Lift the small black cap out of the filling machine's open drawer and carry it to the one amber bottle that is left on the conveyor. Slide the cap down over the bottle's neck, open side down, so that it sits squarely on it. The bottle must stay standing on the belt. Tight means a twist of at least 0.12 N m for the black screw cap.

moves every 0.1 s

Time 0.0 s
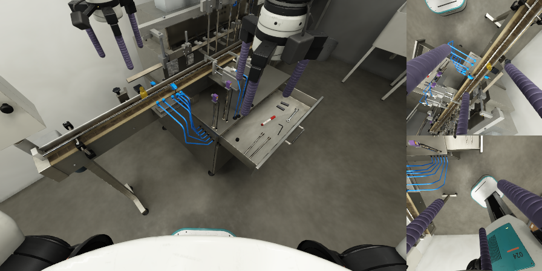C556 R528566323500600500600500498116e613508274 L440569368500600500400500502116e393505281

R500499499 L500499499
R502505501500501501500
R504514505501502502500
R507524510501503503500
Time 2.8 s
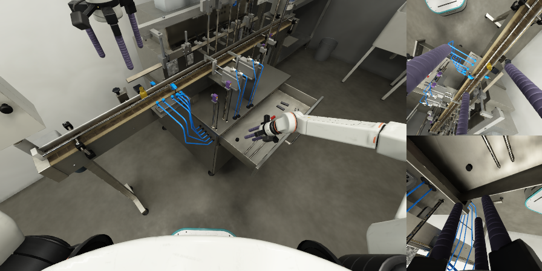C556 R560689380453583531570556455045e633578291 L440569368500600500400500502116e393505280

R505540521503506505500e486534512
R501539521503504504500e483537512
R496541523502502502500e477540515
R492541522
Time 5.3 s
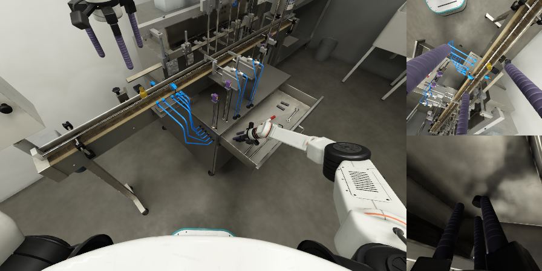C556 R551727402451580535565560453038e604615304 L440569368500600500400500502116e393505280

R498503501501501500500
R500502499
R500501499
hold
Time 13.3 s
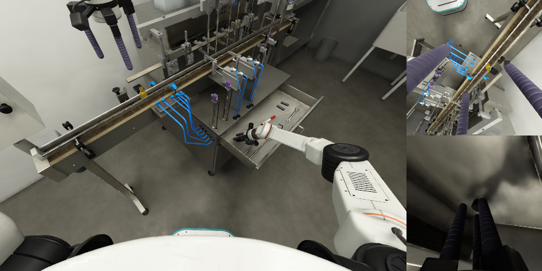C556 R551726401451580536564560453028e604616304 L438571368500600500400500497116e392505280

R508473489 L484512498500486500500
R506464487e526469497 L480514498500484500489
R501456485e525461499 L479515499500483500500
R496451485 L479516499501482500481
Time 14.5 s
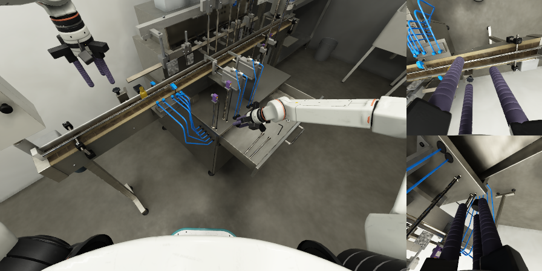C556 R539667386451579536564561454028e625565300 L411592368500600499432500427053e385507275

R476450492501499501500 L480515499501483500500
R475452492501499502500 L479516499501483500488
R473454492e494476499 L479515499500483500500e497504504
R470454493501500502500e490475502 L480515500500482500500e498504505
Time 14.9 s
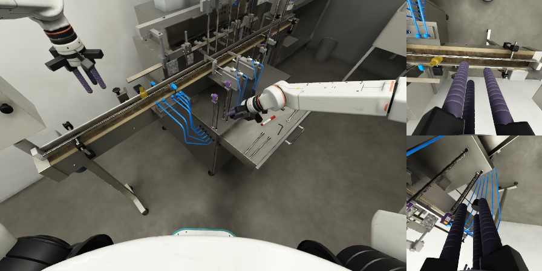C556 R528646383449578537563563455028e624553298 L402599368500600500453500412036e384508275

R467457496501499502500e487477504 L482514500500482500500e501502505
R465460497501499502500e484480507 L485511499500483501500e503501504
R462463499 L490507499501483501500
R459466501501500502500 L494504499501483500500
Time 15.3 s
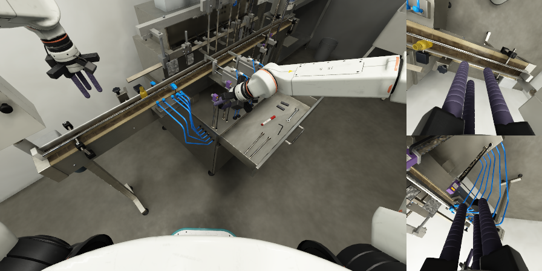C556 R512629383447576537562565456028e617542301 L396604368500600500479500402036e384508275

R456471504502500502500 L497501499500483500500
R454476506502499502500 L499499499500483500500
R451480508 L501499499500483500500e510495505
R451484509501500502500 L501499498500482500500
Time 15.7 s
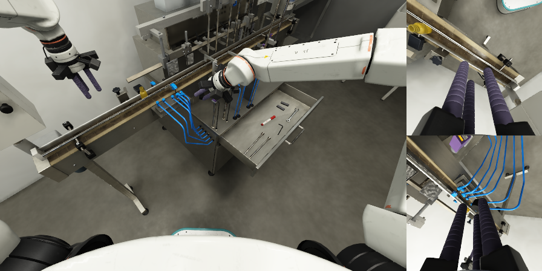C556 R491620386445574538561567457028e603536308 L396604368500600500505500400036e389505276

R450488511502500502500 L501499498500482500500
R449491512502500502500e457500520 L501499498500483500500e510496506
R450495513502500502500e456504519 L501498499500483500500
R450497514502500502500e456509518 L500499499500483500500
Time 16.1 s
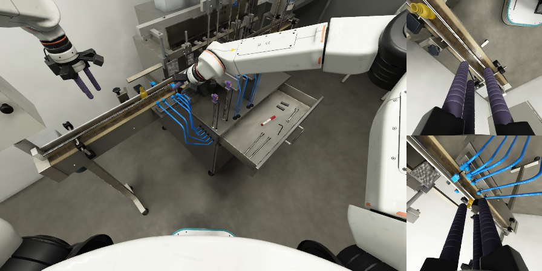C556 R468617391443572539560569459028e585536316 L396605368500600500532500405036e393503276

R451498515502500502500e456512516 L502499499500483500500
R451499516502500502500e456517515 L502499499500482500500
R452501517502499502500e455521514 L501498498500482500500
R454502518502499502500 L501498498500483501500
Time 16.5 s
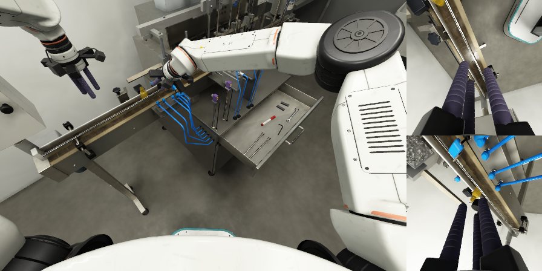C556 R446617399441571540559571461028e565542322 L396605368500600500556500417036e398500277

R460504518502500502500 L501498499500485501500
R468506517 L502499499500488500500
R478505515 L501499499500491500500
R486504512 L501498498500494500500
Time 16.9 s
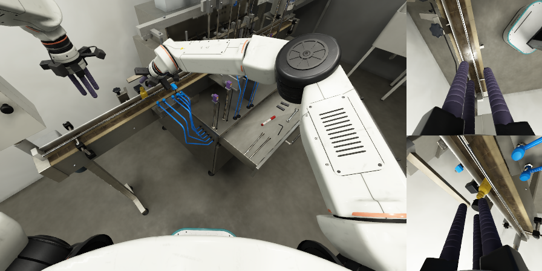C556 R432620406440570540558572461028e550552325 L396605368500600500570500428036e403499278

R493502508 Le498504503
R497501504
R499500501
R501499500
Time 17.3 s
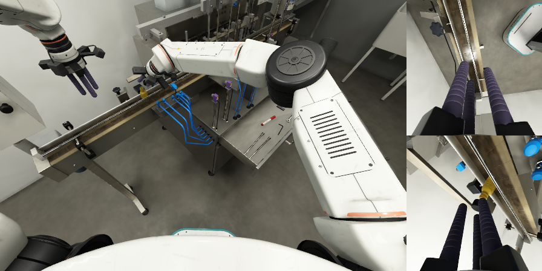C556 R430621408440569541557572461028e546555325 L396604368500600500570500429036e403498278

R502499500 L502499499
hold
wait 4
R502499498 L501498498
L502498497
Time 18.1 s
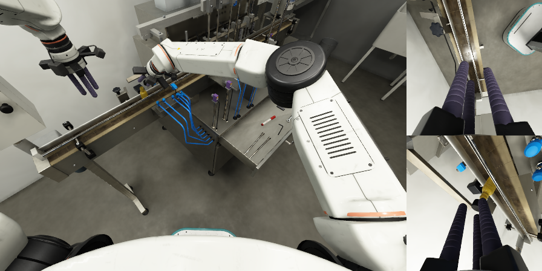C556 R430621408440569541558572461028e546555325 L396604368500600500570500429036e403498278

L502498498
R502498498
hold
hold
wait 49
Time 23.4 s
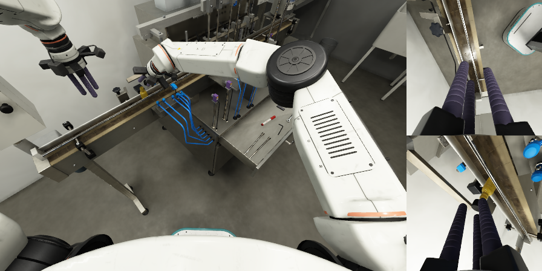C556 R430621408440569541558572461028e546555325 L396604368500600500570500429036e403498278

R494500499501500503500
R487501499502500505500
R484505499503500505500
R486507499503500505500
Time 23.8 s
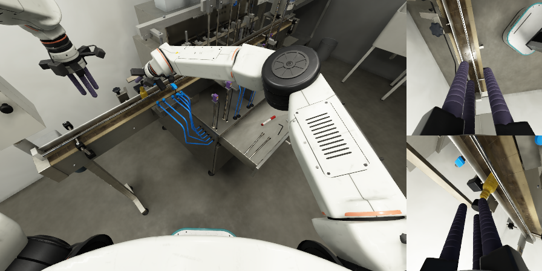C556 R425622408437565542554576463028e544558325 L396604368500600500570500429036e403498278

R492507498503500504500
R498506499
R501505498501500501500 L502498498
R502503498
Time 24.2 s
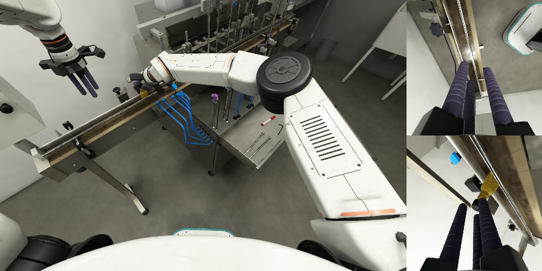C556 R423626408434562544551579465028e543561325 L396604368500600500570500429036e403498278

R502501498
R501501499
R500500499
R499499499
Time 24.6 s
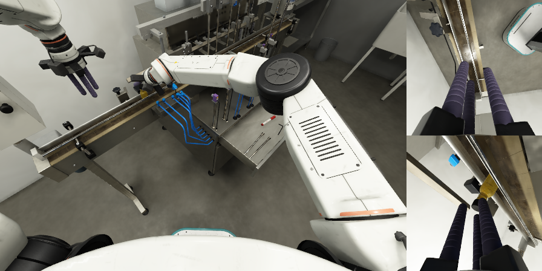C556 R423627409434561544551579465028e543562325 L396604368500600500570500429036e403498278

R499499499
R499499500499500498500
R499500500496500494500
R500501499493501491500
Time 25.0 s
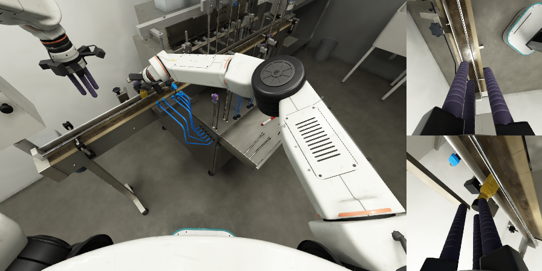C556 R422627409437565542554576463028e539563325 L396604368500600500570500429036e403498278

R500502499493501490500
R500501498494500490500
R502502498495500492500
R502502498496500494500
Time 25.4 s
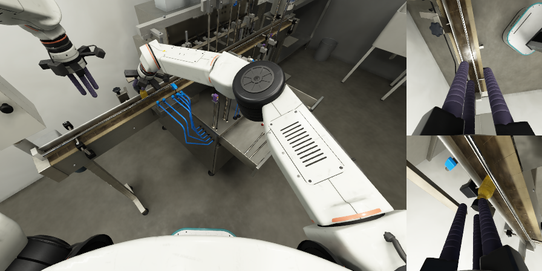C556 R422628409447577535564563456028e529564322 L396604368500600500570500429036e403498278

R502503498
R502503497
R503505498
R502506498
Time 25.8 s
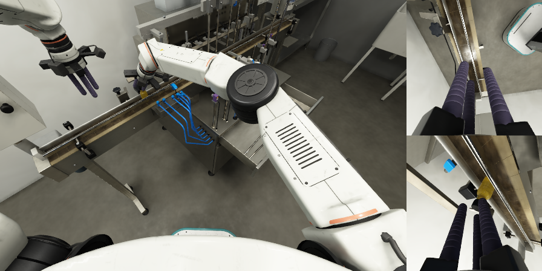C556 R422629409449579534565561455028e527565322 L397604368500600500570500429036e403498278

hold
hold
hold
hold
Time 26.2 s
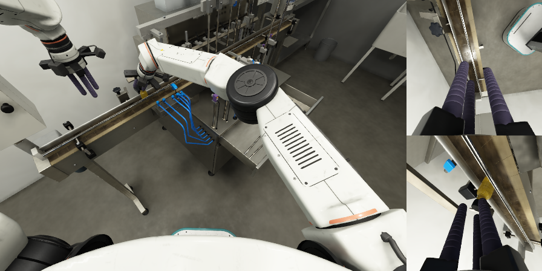C556 R422629410449579534565561456028e527565322 L396604368500600500570500429036e403498279

hold
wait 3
R502504498
R502502498
R501500498
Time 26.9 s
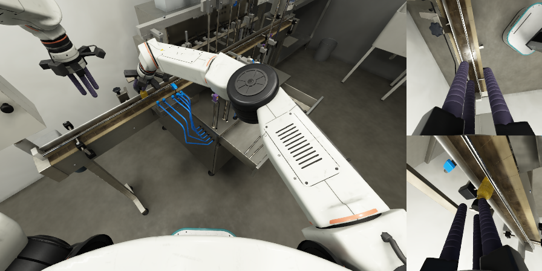C556 R422629409449579534565561455028e527565322 L396604368500600500570500429036e403498278

R501499498500500499514
hold
R502499498
hold
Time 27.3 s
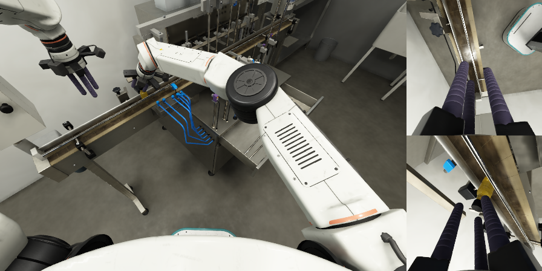C556 R422629409450580534566560455042e527565321 L397604368500600500570500429036e403498278

R503497498500500501508
R505492496
R508485494
R513475490e517478502
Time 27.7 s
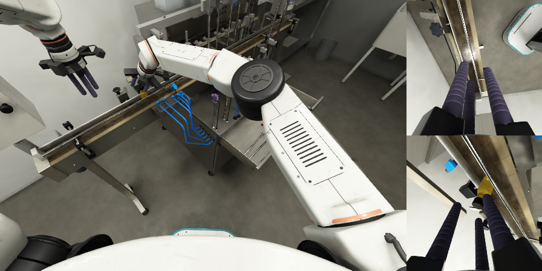C556 R423626408449579534566561455050e530562322 L397604368500600500570500429036e403498278

R520470487500500501500e527471503
R527474482
R532483479
R536487477 L505501505
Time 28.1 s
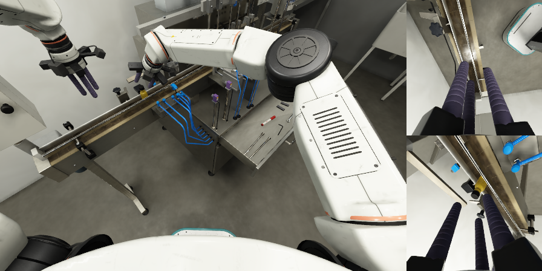C556 R434616401449579534565562455050e546548323 L397604368500600500570500429036e403498278

R540489475 L511505513
R542490473 L519510524
R543489473 L526513534e514519537
R543489473e541480487 L529515539e516524540
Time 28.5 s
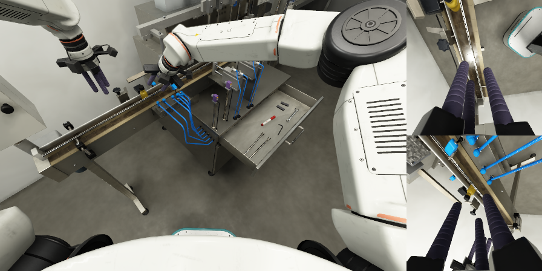C556 R451611391448578534565562456050e567536320 L404609378500600499570500429036e407503289

R543490473 L530516540501499500500e519527540
R542490473 L530516540
R542490473 L530516540
R538490475 L527516535
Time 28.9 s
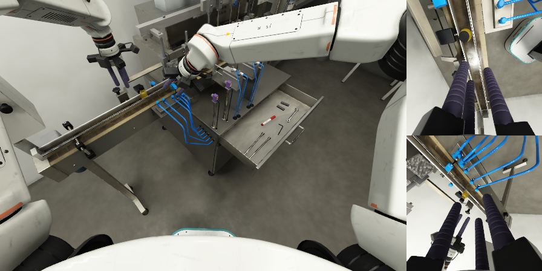C556 R470607379448578534565562455050e585528312 L416616396500600499571500430036e416514305

R531492480 L521515527
R523494485 L515513520
R515497489 L510510514
R508498493 L506507508
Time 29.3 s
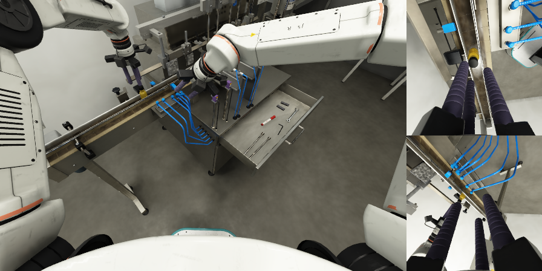C556 R480604373448579534565562455050e596526306 L423622406500600499571500429036e422524313

L503503503
L501501501
hold
hold
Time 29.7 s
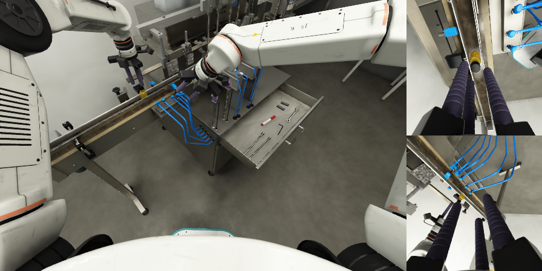C556 R481604372449579534565561455050e597526305 L424624408500600500571500429036e422525314

hold
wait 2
R500499499 L499498498
hold
R500499499
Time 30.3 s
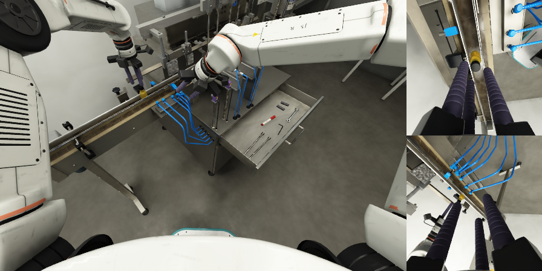C556 R481604372449579534565561455050e597526305 L423623408500600500571500430036e422525314

hold
hold
L502502498
L503506497
L502508497
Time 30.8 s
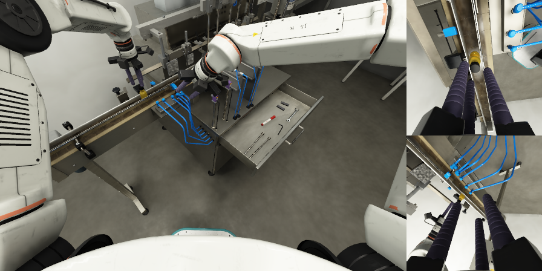C556 R481604373449579534565561455050e596526305 L424625407500600500571500429036e422525314

L501509498
R500499499 L500507498
L500504498
hold
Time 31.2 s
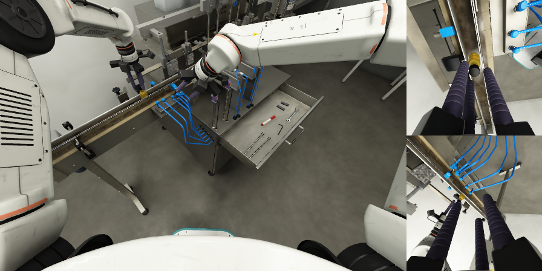C556 R481604373449579534565561455050e596526305 L424628407500600500571500429036e423526315

hold
L501499499500501500482
hold
L500499499500500500500
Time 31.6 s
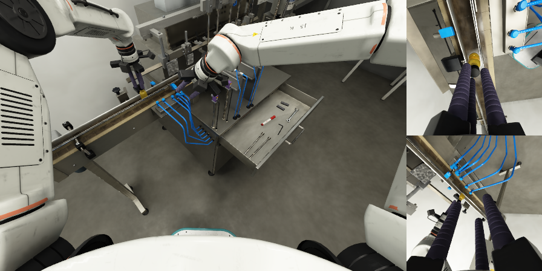C556 R480604373449579534565561455050e596526306 L424628407500600500570500429020e423526315

L500499498500500500496
hold
L501502498e497507504
L500505499500500500490
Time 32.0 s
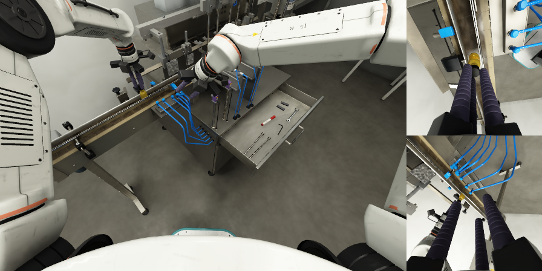C556 R480604373449579534565561455050e596526306 L424629407500600500570500429020e422527315

R500500499 L500509499
L500513499
hold
hold
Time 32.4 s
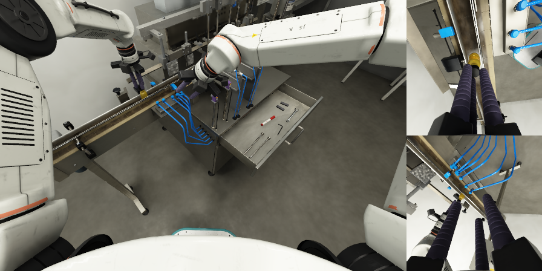C556 R480604373448579534565562455050e596527307 L424629408500600500570500429019e421528317

hold
hold
L500512499500510500500
L500511499500522500500
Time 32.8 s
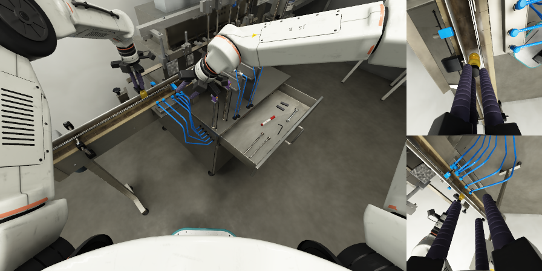C556 R480604373448579534565562455050e596527307 L424629408500600500566500425019e421528317

L500511498500533500500
L500511498500542500500
L500511498499546500500e483514503
L500511498499546500500
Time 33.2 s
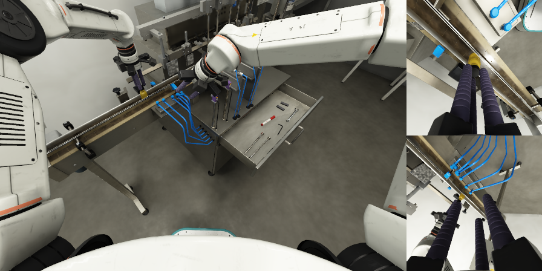C556 R480604373448579534565562455050e596527307 L424629408499600500514500401019e416530316

L500511498500546499500
L500511498500546500500
L500511498499546500500e486516503
L500511498499546500500e485518503
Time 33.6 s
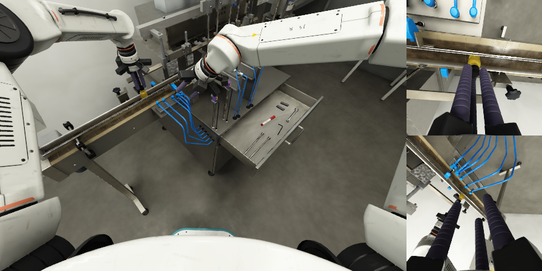C556 R480604373448579534565562455050e596527307 L424629408500600500448500415019e409533316

L500511498500547500500e487516503
L500511498500547500500e488516503
L500511498499546500500e489517503
L500511498499546500500e490517503
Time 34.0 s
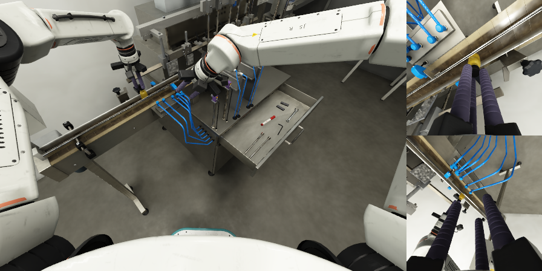C556 R480604373448579534565562455050e596527307 L424629408500600500405500468019e403537316

L500511498500546500500e490517503
L500511498500546500500e491517504
L500511498499547500500e492518503
L500511498499546500500e492518503
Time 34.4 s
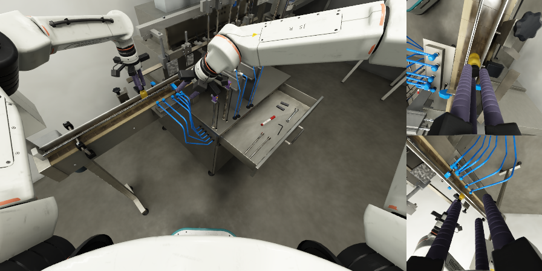C556 R480604373448579534565562455050e596527307 L424629408500600500407500536019e399542315

L500511498500546500500e493517503
L500511498500546500500e493517503
L500511498500545500500e494517503
L500511498500545500500e495517504
